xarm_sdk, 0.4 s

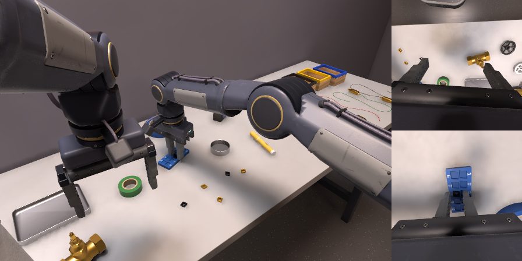R 693 -46 22, 5 -4 -100, 89 45 3, 23. L 437 164 205, 0 0 -100, 0 100 0, 110. Camera 100 189 540, 73 -38 -57, -47 -88 -3
right.set_servo_cartesian([692.6, -46.0, 22.4, 178.3, 3.3, 116.4])
right.set_gripper_position(175)
left.set_servo_cartesian([436.6, 164.1, 204.7, -180.0, -0.1, 180.0])
left.set_gripper_position(850)

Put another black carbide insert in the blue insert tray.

right.set_servo_cartesian([673.8, -39.5, 44.2, 178.1, 3.7, 128.5])
left.set_servo_cartesian([436.7, 164.2, 204.6, -180.0, -0.1, 180.0])
